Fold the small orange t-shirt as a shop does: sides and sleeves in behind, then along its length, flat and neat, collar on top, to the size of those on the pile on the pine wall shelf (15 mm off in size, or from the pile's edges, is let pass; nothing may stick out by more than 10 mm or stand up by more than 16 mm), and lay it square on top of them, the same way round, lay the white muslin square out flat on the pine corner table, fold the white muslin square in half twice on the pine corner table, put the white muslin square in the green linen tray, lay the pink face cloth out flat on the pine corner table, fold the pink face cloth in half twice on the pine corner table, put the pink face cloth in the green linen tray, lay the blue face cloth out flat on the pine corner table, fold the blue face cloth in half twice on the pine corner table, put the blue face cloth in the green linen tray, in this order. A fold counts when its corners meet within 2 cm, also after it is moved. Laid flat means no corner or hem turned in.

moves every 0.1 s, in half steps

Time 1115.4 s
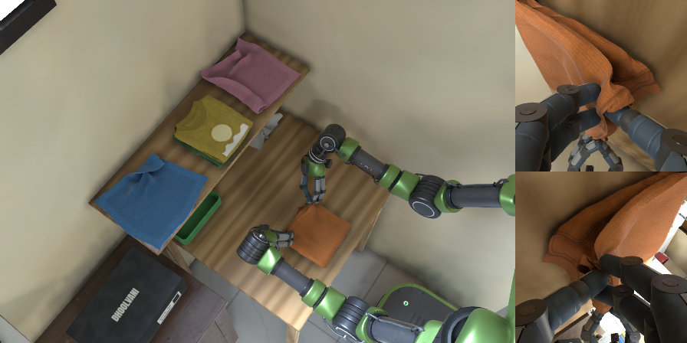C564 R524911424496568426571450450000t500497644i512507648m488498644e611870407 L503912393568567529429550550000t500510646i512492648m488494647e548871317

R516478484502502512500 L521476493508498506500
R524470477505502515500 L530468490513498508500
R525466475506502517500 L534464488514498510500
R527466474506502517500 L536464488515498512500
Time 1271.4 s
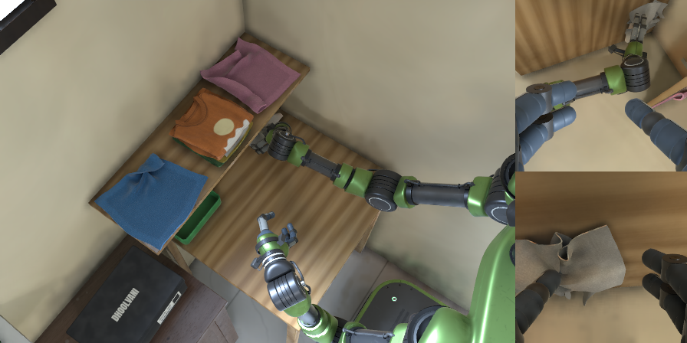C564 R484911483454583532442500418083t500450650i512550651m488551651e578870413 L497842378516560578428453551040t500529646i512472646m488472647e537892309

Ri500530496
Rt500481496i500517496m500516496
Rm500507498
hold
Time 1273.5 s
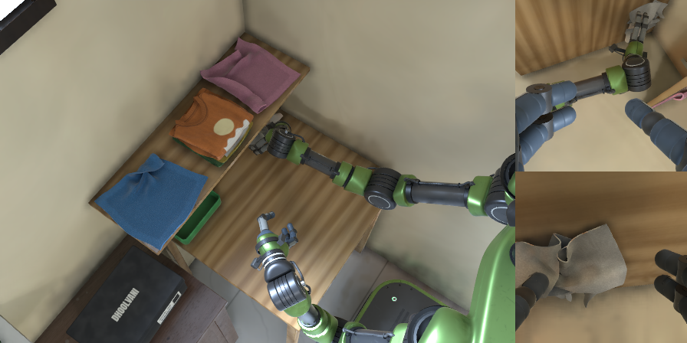C564 R484911484453583531441497419085t500449646i512550647m488551647e577869414 L497842378516560578428453551040t500529646i512472646m488472647e537892309

R501502504497502503500t500511500i500489500m500489500
R501502504t500511500i500489500m500489500
R501502504497502503500t500511500i500488500m500489500
R499500503t500512500i500488500m500488500
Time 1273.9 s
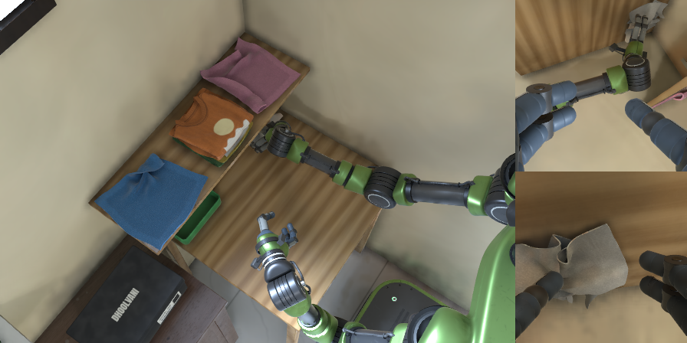C564 R483912484452583530440495420063t500460646i512539647m488540647e577868414 L497842378516560578428453551040t500529646i512472646m488472647e537892309

R499500503496502501500t500512500i500488500m500488500
R499500503496502501500t500512500i500488500m500488500
R501502504497502503500t500512500i500488500m500487500
R501502504497502503500t500505499i500496499m500496499
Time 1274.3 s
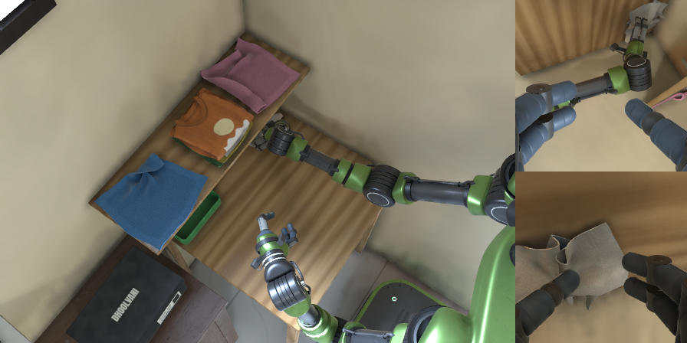C564 R483912485452583529439492421032t500475646i512524647m488524647e576867415 L497842378516560578428453551040t500529646i512472646m488472647e537892309

R501502504497502503500t500515495i500488497m500488497
R499500504497502503500t500504499i500497499m500497499
R499500503497502503500t500513496i500490497m500489497
R499500503t500496502i500502501m500501501
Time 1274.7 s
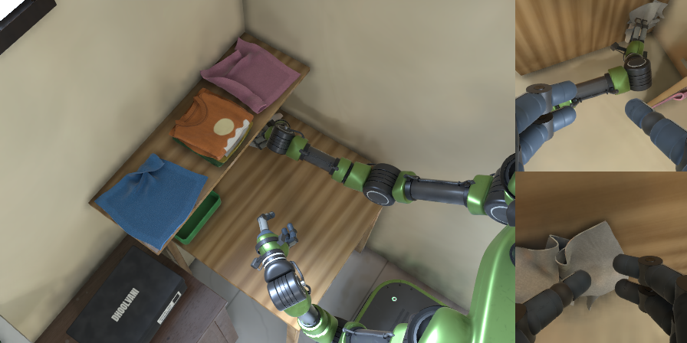C564 R482913486451582528439490422014t500485643i512517645m488517645e576866416 L497842378516560578428453551040t500529646i512472646m488472647e537892309

R501502502496504501500t500503500i500497500m500497500
R501502504t500493503i500504502m500504502
R501502504497504503500
R501502504497502503500
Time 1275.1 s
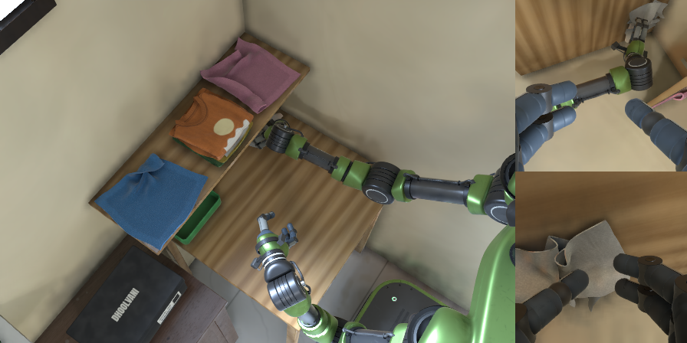C564 R482913486450582528437488423022t500480645i512519646m488519646e576865417 L497842378516560578428453551040t500529646i512472646m488472647e537892309

R501502504497502503500
R499500504497502503500
R499500504
R499500503497502503500
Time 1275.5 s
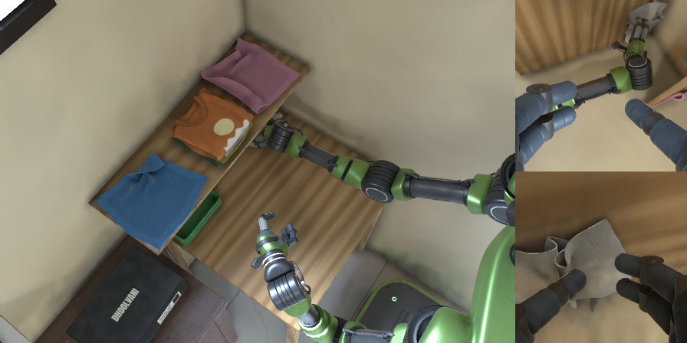C564 R482914487450582527437486424023t500479646i512520646m488519647e575864417 L497842378516560578428453551040t500529646i512472646m488472647e537893309

R501500502
R501500502497502503500
R501502502497502503500
R499502503497502503500
